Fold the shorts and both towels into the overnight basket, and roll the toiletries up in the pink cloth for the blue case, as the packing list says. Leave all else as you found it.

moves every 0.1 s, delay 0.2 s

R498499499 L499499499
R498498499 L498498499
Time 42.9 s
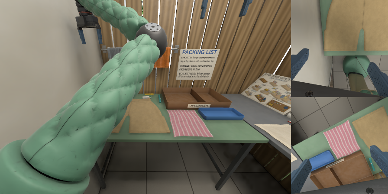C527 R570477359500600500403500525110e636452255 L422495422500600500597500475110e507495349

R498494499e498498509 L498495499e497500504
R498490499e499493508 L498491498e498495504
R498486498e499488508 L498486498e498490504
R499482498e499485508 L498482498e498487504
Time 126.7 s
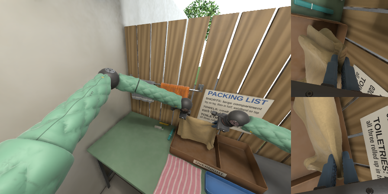C527 R629631390500580560540446573013e690588246 L583631415526584547541446573008e450537379

hold
hold
hold
hold
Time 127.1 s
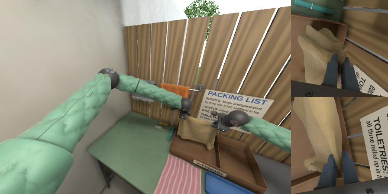C527 R629631390500580560540446573013e690588246 L583631415526584547541446573008e450537379

hold
hold
hold
hold
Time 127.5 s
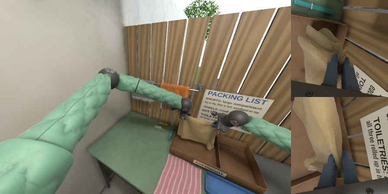C527 R629631390500580560540446573013e690588246 L583631415526584547541446573008e450537379

R502500503502500498500 L501501504502500499500
R505503507504500497500 L505503508504500497500
R507506510505501497500 L507506510506500496500
R507506512506501497500 L507506511507500496500
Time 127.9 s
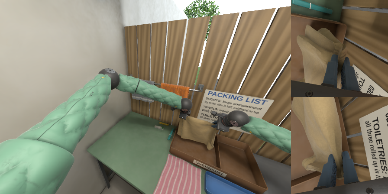C527 R630631391501579561539444573013e690588246 L584631417527583548541445572008e450538379

R508506513507500496500 L507506512507500496500
R508506512507500496500 L507506512507500496500
R508507513507500496500 L508507513508500496500
R508508514508501495500 L509508515508500495500e516521501
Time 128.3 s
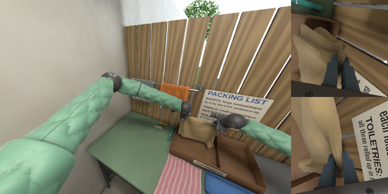C527 R634635396505573568537436567013e689591246 L587635422531577556538436567008e452542379

R509509515508501495500 L509510515508500495500e515520500
R510511517508500496494e494513510 L509510516508500495500
R512511519507500497494 L511511518507500496500
R512509520506500497494 L512510520506499497500
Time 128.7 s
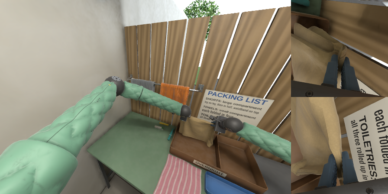C527 R638639403509565575533427560011e688594248 L592639429536568564533427560008e456548380

R509512516505500497500 L509513517506499497500
R507513511505500497500 L506514512505500497500
R501516502501500499500 L500516502501500499500
R493519492496500502500 L493518492497500502500
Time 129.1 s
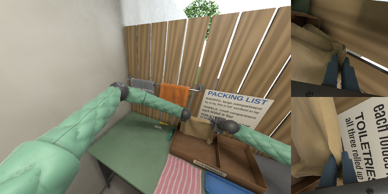C527 R643646411511559580530421553011e686599250 L597646436538561569530421553008e461556380

R489520484494501503500 L488519485494500503500
R487520480493501504500 L486521481493500504500e504506499
R486519480492500504500 L486520480492500505500
R487519480491500504500 L487518480492500505500
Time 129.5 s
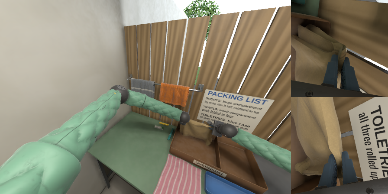C527 R640655407510563577532425557011e685602250 L594654433537566566532425558008e461561380

R487518480491500505500e499499505 L487518480491500505500
R487517480491500505500 L486517480491500505500
R487515479491500505500 L486516479491500505500
R486516478491500505500 L486516478491500505500
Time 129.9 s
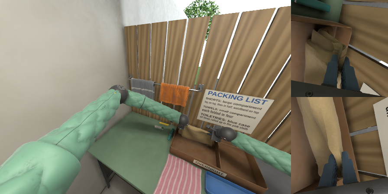C527 R635663399506572569537435566011e686602249 L589663425532576557537435566008e460561380

R487515480492500504500 L487515480492500505500
R488514481492500504500 L487515481492500505500e506505499
R488515481491500505500 L487515481491500505500
R488514482491500505500 L488514482491500504500
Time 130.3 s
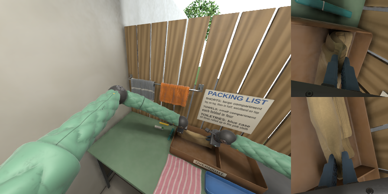C527 R630670391500581559541446573011e686602247 L584670417526584547541446574008e459562380

R488514483492500504500 L488514483492500504500
R489513483492500504500 L489513483492500505500
R490512484492500504500 L490512484492500504500
R491511485493500504500 L490511485493500504500
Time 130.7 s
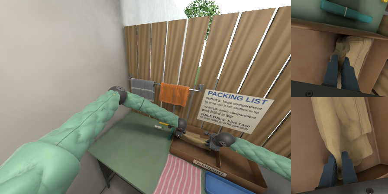C527 R625677384494587549545459579011e686603247 L580677409520591536544458579008e458563380

R491510486494500504500 L490510486494500504500
R492509487494500503500 L491509487494500503500
R492508488494500503500 L492508488494500503500
R492507490495500502500 L492507490495500503500
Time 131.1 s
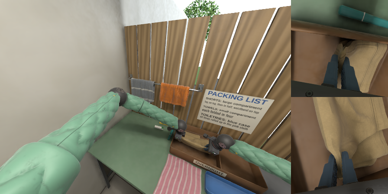C527 R622683378489591540547469583011e686604246 L576682403515595527547469583007e458565380

R496503494497500501500e498501507 L495504493497500502500
R498500497
L499498499
hold
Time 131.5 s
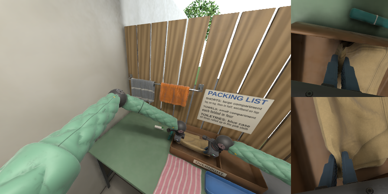C527 R620685375487593534548476584011e685604247 L574686400512597521547476585007e458568380

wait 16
R498501496 L497501496
R496504493499499501500 L496504493499500501500
R495506490 L494507490498500501500e507507499
R495507489499500501500 L494508489e507508499
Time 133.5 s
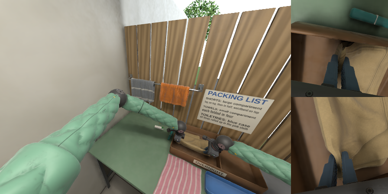C527 R620686374487593534548476585011e686604247 L574686400512597521547476585007e458568380

R494508487498500501500 L494508488498500501500e504511498
R493509487498500502500 L493509487
R492509487497500502500 L492508488497500502500
R493509487496500502500 L492510487495500503500
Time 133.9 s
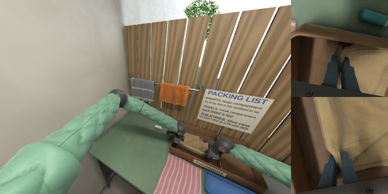C527 R618690370485593532547478585011e686605245 L572690395511598519548478585007e457569380

R494505489496499502500 L494506489495500502500
R495505491496499502500 L495504491497500502500
R497502494 L496501495498500501500
R498500497
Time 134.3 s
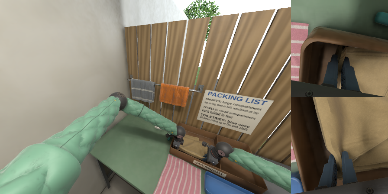C527 R616695365481594528548484586010e685606244 L570695391508599513548484586007e457573380

hold
hold
hold
R499498499500501500510 L499499499501500500510
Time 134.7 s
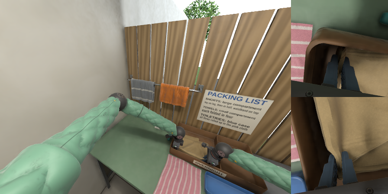C527 R615696364480595526547486587010e685606244 L569696390507599512548486586007e457574380

R500498500500501500514 L499499500501500500517
L499499500
R500498500500500499510 L499499500500500500510
R499498501 L499499500
hold
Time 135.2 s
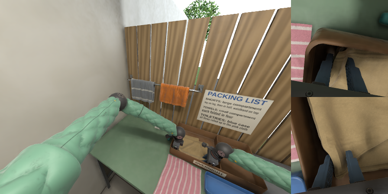C527 R615696364480595526548486587025e685606244 L569696390507599513548486586024e457574380

hold
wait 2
R498493497 L499493497
R497488494 L498487494500499500500
R496482494 L497481494
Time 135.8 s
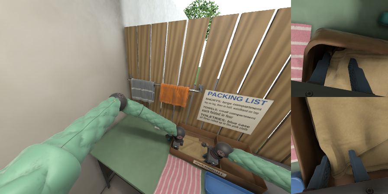C527 R615696365481595526548486587035e685607245 L569696390507599513548486586035e457574380

R497480495 L496479495
R498477496 L496477496
R499475496 L496475496
R500474496 L496474498
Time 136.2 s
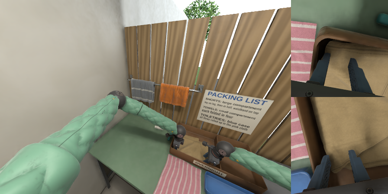C527 R614690363481595526548486587035e686604243 L568690388507599513548486587035e455570380

R500474495 L496474499
R500475496 L495476499e499489500
R501476497e502492501 L495477500e499489500
R502479498e503495501 L496480500
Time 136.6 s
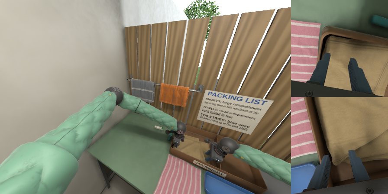C527 R615680361481595526548486586035e688600240 L567680388507599513548486587035e452564381

R501485497 L496485500
R500487499 L498487502
L497496499
hold
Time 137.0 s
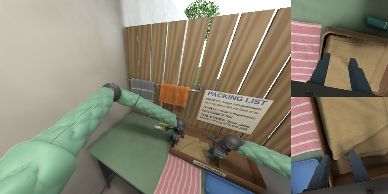C527 R616671360481595526548486586035e690596239 L566671388507599513548486587035e449558381

hold
B500499500
B501493504
R499498499 B502483510
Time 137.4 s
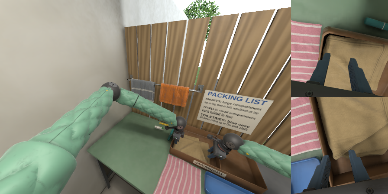C527 R616671360481595526548486587035e690595239 L566671388507599513548486587035e449557381

B502473517
B503466520
B504463521
B503467519
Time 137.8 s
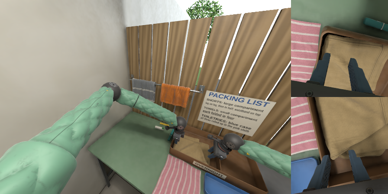C527 R617670360481595526548486587035e692595238 L567671388507599512548486587035e452558381

B502475515
B501487508
hold
L495497499
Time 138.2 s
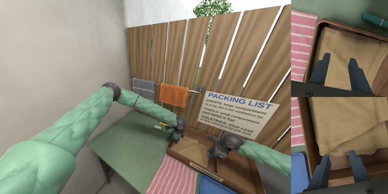C527 R615671360481595526548486587035e688595239 L565671388506599513548486587035e446557381

hold
hold
hold
hold
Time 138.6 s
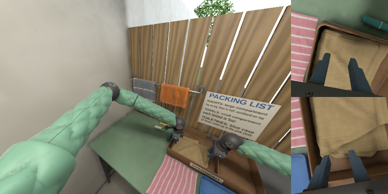C527 R616670360482595526548486587035e691595239 L565670388507599513547486587035e449557381

hold
hold
hold
hold
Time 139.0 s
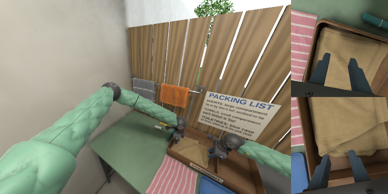C527 R616671360481595526548486587035e689595239 L566671388506599513548486587035e449557381

R493491504501501500503 L493492505
R487485509501501499500 L488484511501501499503
R481480512501501499500 L484479515502502499500
R479479513502501499503 L482479515502502499500
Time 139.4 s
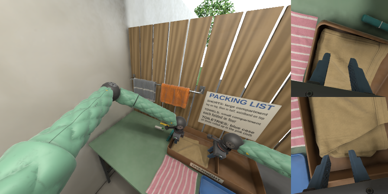C527 R615670361481595526549486586035e690595240 L565670389507599513548486587035e448557381

R479477513502501499500 L480478516502501499500
R478475514502502498500 L479476517502502498505
R477475516502502498500 L479474519502502498500
R476474517502502499505 L478474520502502499500e482490498
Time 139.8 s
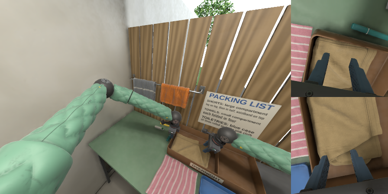C527 R607661366483594529550483585041e688597247 L558661396509598515549483585038e439551381

R475472518503502499500 L477472522502502499500e482487497
R474472519503502498500 L476472522502502499505
R472470520502502498500 L474471523502502499500
R471469521502502499505 L473469523503502498500
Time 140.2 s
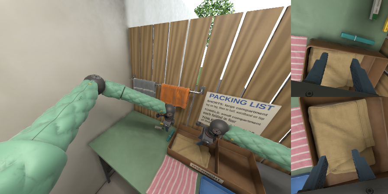C527 R598651374486594532552479583046e685598257 L549651404511598518552479583043e428545379

R470468522503502499500e483497539 L472468525503502498500
R469467522503501498500 L471467526503501498504
R469466523503501498500 L470467526502501498500
R469467524503500498500 L470467526502500499500
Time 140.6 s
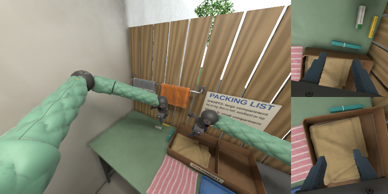C527 R586638383489593536554475581051e679597272 L538638415514597521554475581048e415539376

R468465525503500498500 L470465527503500499500e480491492
R468464526503500498503 L469464527503500498500e479490491
R468464527503500498500 L468464528503500498500
R468464527503500498500 L468464527503500498503
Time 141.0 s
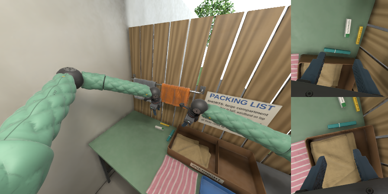C527 R574624393492591540554471579051e671594288 L527625426516596524553471579052e403534371

R468464528503500498500 L468465527503500498500
R469464529503500498503 L468465528503500498505
R469464529503500498500 L469464529503500498500
R470465528503500498500 L470465528503500498500e491497495
